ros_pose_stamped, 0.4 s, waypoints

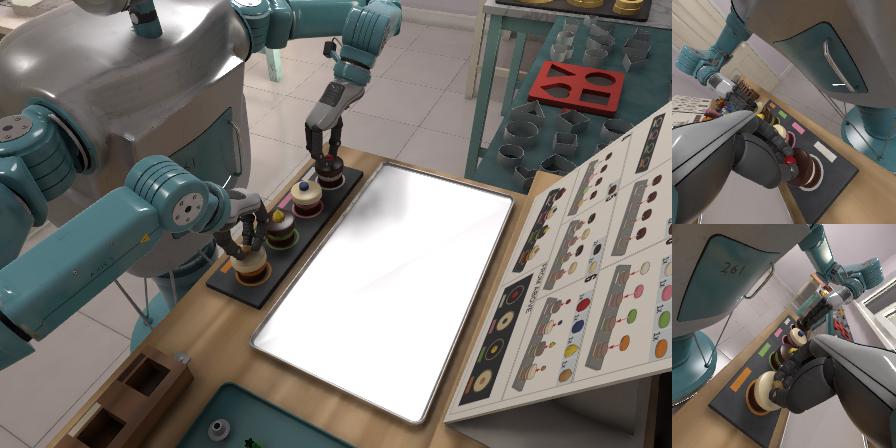R 352 -125 871, 0 0 -100, 0 100 0, 10, tips 15 34 124, 21 59 125, 4 59 124. L 355 132 872, 0 -1 -100, 17 98 0, 10, tips 15 -35 124, 21 -60 125, 4 -60 125. Base. Camera 740 -489 1403, -37 61 -70, 88 47 -6
right_pose: {position: {x: 0.3523, y: -0.1253, z: 0.8708}, orientation: {x: 0.000, y: -1.000, z: 0.000, w: 0.001}}
right_gripper: {position: 0.0105}
right_thumb: {thumb_x: 0.0152, thumb_y: 0.0336, thumb_z: 0.1237}
right_index: {index_x: 0.0212, index_y: 0.0591, index_z: 0.1252}
right_middle: {middle_x: 0.0042, middle_y: 0.0592, middle_z: 0.1244}
left_pose: {position: {x: 0.3547, y: 0.1319, z: 0.8716}, orientation: {x: 0.087, y: 0.996, z: -0.002, w: 0.001}}
left_gripper: {position: 0.0103}
left_thumb: {thumb_x: 0.0148, thumb_y: -0.0348, thumb_z: 0.1238}
left_index: {index_x: 0.0207, index_y: -0.0605, index_z: 0.1251}
left_middle: {middle_x: 0.0037, middle_y: -0.0597, middle_z: 0.1250}
base: {forward: 0.0000, left: 0.0000, turn_left: 0.000}

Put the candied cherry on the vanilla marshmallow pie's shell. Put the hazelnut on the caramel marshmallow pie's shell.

right_pose: {position: {x: 0.3525, y: -0.1253, z: 0.8710}, orientation: {x: 0.000, y: -1.000, z: 0.000, w: 0.001}}
right_gripper: {position: 0.0102}
right_thumb: {thumb_x: 0.0152, thumb_y: 0.0326, thumb_z: 0.1237}
right_index: {index_x: 0.0212, index_y: 0.0581, index_z: 0.1252}
right_middle: {middle_x: 0.0042, middle_y: 0.0591, middle_z: 0.1245}
left_pose: {position: {x: 0.3547, y: 0.1319, z: 0.8722}, orientation: {x: 0.087, y: 0.996, z: -0.002, w: 0.001}}
left_gripper: {position: 0.0083}
left_thumb: {thumb_x: 0.0138, thumb_y: -0.0348, thumb_z: 0.1238}
left_index: {index_x: 0.0207, index_y: -0.0605, index_z: 0.1261}
left_middle: {middle_x: 0.0037, middle_y: -0.0587, middle_z: 0.1250}
base: {forward: -0.0002, left: 0.0000, turn_left: 0.000}
